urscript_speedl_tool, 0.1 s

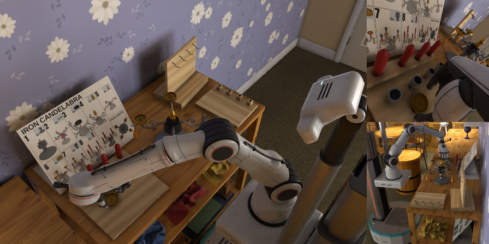R -258 1101 680, 1 100 1, 27 -1 96, 43, tips 21 22 177, 21 111 178, 9 61 105, -14 57 94, -30 56 85. Base. Camera 1154, 1 72 69, 100 -1 0

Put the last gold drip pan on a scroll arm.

speedl(in_tool([0.001, 0.002, 0.055, 0.02, 0.07, 0.00]), a=5)
rq_move(173)
set_thumb([0.000, 0.000, 0.000])
set_index([0.000, 0.000, 0.000])
set_middle([0.000, 0.000, 0.000])
set_ring([0.000, 0.000, 0.000])
set_little([0.000, 0.000, 0.000])
set_base([0.000, 0.000, 0.00])
